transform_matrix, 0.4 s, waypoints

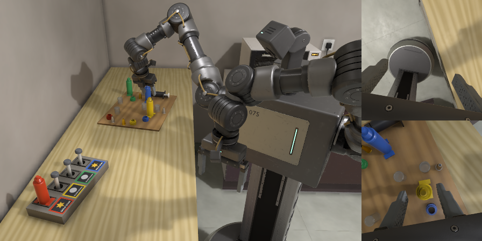R -54 -693 147, -40 -8 -91, -21 98 0, 50. L 384 -45 214, 0 0 -100, 0 -100 0, 110. Base. Camera 949 213 742, -71 -50 -49, -58 81 1
right matrix: -0.891 -0.209 -0.403 -0.054 -0.192 0.978 -0.085 -0.693 0.412 0.002 -0.911 0.147; gripper: 0.050
left matrix: 1.000 0.000 0.000 0.384 0.000 -1.000 0.000 -0.045 0.000 0.000 -1.000 0.214; gripper: 0.110
base: 0.000 0.000 0.000

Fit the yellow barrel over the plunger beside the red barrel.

right matrix: -0.893 -0.210 -0.397 -0.055 -0.192 0.978 -0.086 -0.693 0.407 -0.001 -0.914 0.086
left matrix: 1.000 0.000 0.000 0.385 0.000 -1.000 0.000 -0.045 0.000 0.000 -1.000 0.214
